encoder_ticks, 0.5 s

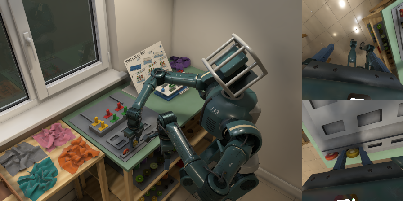R joints 90 23 -103 86 -89 76 108, 495 -84 44, 0 0 -100, -71 -70 0, 39. L joints 105 54 -81 120 109 -104 69, 363 206 249, 0 0 -100, 0 -100 0, 110. Torso joints 372. Base. Camera 485 976 1136, -6 -80 -60, -100 7 0
3071,2314,871,3026,1035,2917,3273,39,3243,2666,1126,3414,3284,870,2831,110,372,0,0,2048

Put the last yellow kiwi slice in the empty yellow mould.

3115,2439,883,3150,1047,2949,3268,39,3243,2666,1126,3414,3284,870,2831,110,372,0,0,2048
